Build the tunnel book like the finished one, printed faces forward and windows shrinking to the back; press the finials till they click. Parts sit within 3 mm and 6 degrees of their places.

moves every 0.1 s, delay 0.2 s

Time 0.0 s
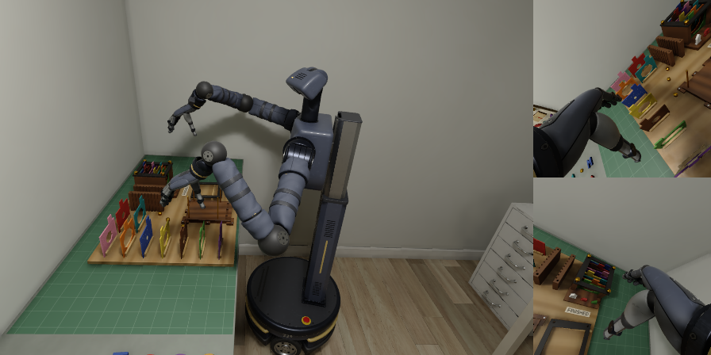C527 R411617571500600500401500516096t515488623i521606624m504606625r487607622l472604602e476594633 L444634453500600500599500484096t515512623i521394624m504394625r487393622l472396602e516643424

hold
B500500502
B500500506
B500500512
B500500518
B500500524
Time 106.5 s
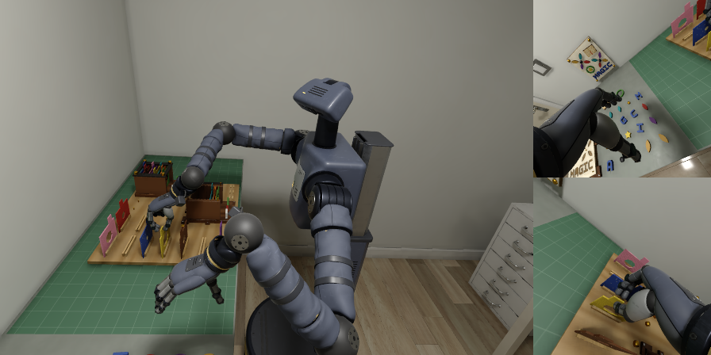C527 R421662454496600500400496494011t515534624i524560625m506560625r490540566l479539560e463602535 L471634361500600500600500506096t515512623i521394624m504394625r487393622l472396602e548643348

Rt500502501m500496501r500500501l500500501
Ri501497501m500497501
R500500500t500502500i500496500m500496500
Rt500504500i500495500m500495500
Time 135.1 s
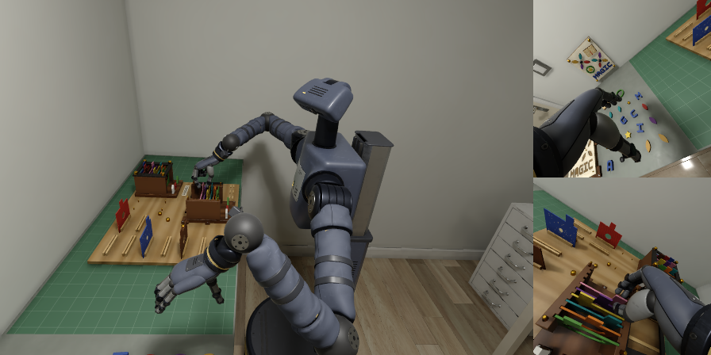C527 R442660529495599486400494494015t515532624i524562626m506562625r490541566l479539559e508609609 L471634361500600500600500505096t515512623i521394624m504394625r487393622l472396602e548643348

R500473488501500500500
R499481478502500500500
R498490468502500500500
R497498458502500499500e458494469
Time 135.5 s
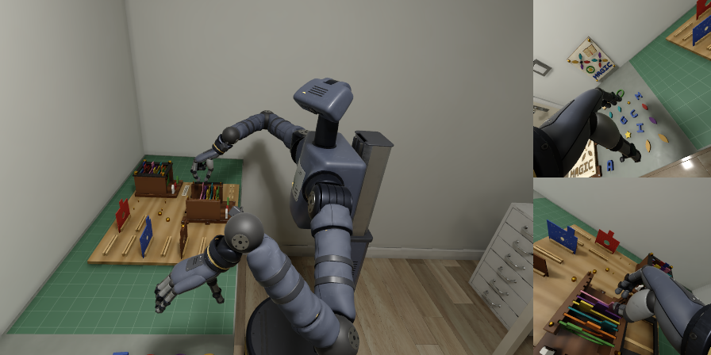C527 R442650526495599486400494494015t515532624i524562626m506562625r490541566l479539559e505606607 L471634361500600500600500506096t515512623i521394624m504394625r487393622l472396602e548643348

R496503452502500499500e455495463
R497506450503500500500e456497458
R497506450503500501500e459498452
R497505450503500500500e464497452
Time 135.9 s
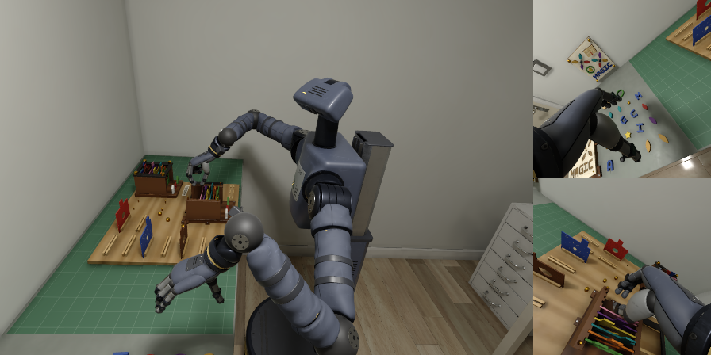C527 R441648509496599489400495494015t515532624i524562626m506562625r490541566l479539559e488604595 L471634361500600500600500506096t515512623i521394624m504394625r487393622l472396602e548643348

R498506450502500500500e469498450
R497505450502501500500
R497505450503501500500
R498506450503500500500
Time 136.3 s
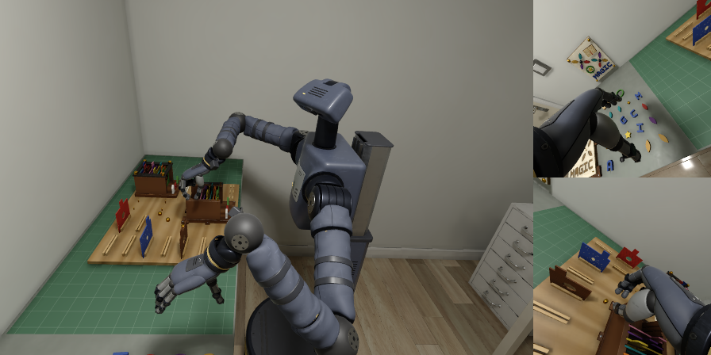C527 R440651487496600493400495494015t515532624i524562626m506562625r490541566l479539559e472603573 L471634361500600500600500506096t515512623i521394624m504394625r487393622l472396602e548644348

R497505452502500500500e487501447
R497505458502500500500e492498455
R498506466
R499509479501500501500
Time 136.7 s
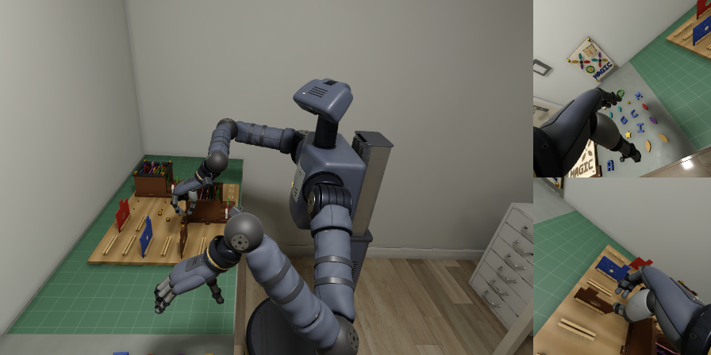C527 R438653465496600498400496495015t515532624i524562626m506562625r490541566l479540559e464603549 L471634361500600500600500506096t515512623i521394624m504394625r487393622l472396602e548643348

R500510491
R500508498
hold
hold
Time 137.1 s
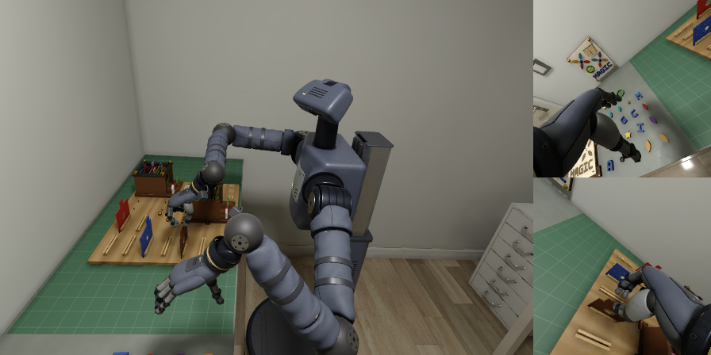C527 R438657455496600500400496495015t515532624i524562626m506562625r490541566l479539559e463604538 L471634360500600500600500506096t515512623i521394624m504394625r487393622l472396602e548644348

hold
hold
R500506501t500503500i500498500m500499500
R501512502t500508498i499495499m500497499r500500499l500500499
R501514501t500503499i500498499m500499499r500499500l500500501
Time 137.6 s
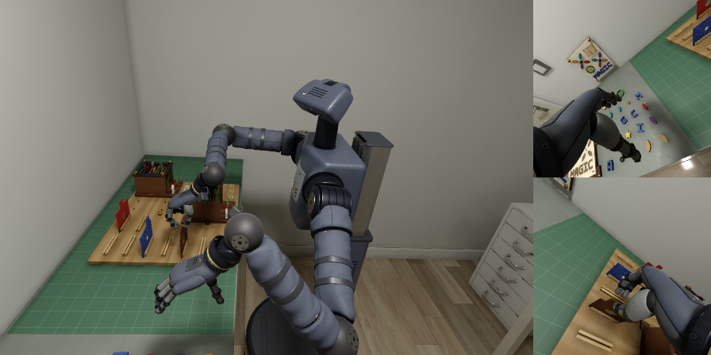C527 R438658455495600500400495494015t515532624i524562626m506562625r490541566l479539559e463605537 L471634361500600500600500506096t515512623i521394624m504394625r487393622l472396602e548644348

R500512500499499500500t500507498i499496499m500496499r500500498l500500499
R500507500t500501501i500497501m500497501r500500501l500500501
R500503501500500500500
Rt500500501i501496500m500497501
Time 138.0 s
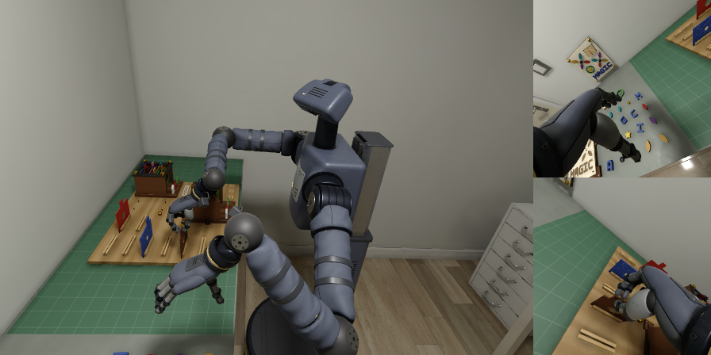C527 R438663455496600499400496494006t515538623i523558625m506560624r490540565l479539559e463608538 L471634361500600500600500505096t515512623i521394624m504394625r487393622l472396602e548644348

Rt500503500i500494499m500495500
Rm500495500
Rt499500500i500499500m500497500
Rt500507498i499497499m500498499r500500499l501500499
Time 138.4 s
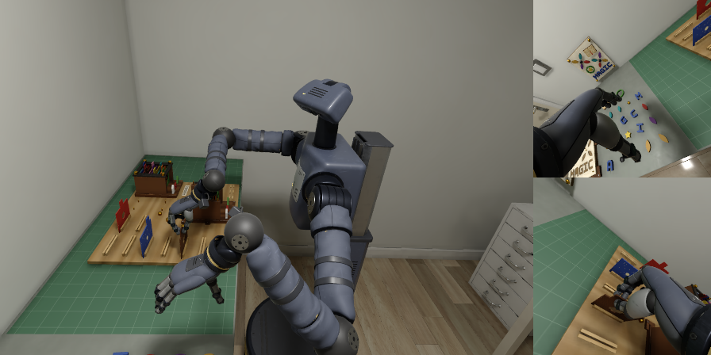C527 R438664455496600499400496494001t515539624i524554626m506555625r490540566l478539560e463609538 L471634361500600500600500506096t515512623i521394624m504394625r487393622l472396602e548644348

Rt501514495i498494498m500496497r500500497l501500497
R500498500t502518493i498492497m499494496
R500490500i498492496r500500497
R500481501i498490496m499492496r500500497l500500498
